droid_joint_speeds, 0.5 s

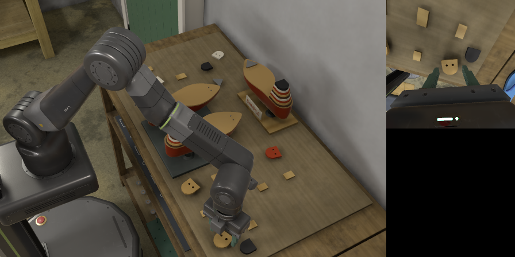R joints 48 51 69 0 60 -72, 409 -484 905, 0 0 -100, 41 -91 0, 57. Torso joints 467. Base. Camera 106 -909 1919, 29 59 -76, 90 -44 0

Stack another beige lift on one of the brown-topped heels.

[0.00, 0.08, 0.02, 0.00, -0.09, 0.00, 0.71, 0.000, 0.000, 0.000, 0.000]
